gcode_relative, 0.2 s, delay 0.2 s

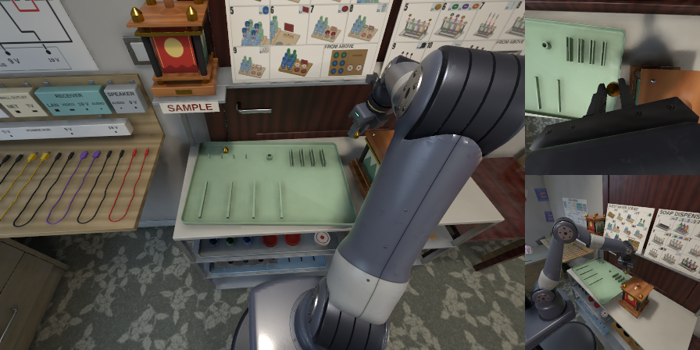R 557 -181 210, 25 8 -97, 34 -94 1, 24. Base. Camera 16 149 691, 62 -3 -78, -6 -100 0

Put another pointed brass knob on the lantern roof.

G91 G1 X1.8 Y-8.2 Z6.4 A-0.1 B0.2 C8.0 S0.3
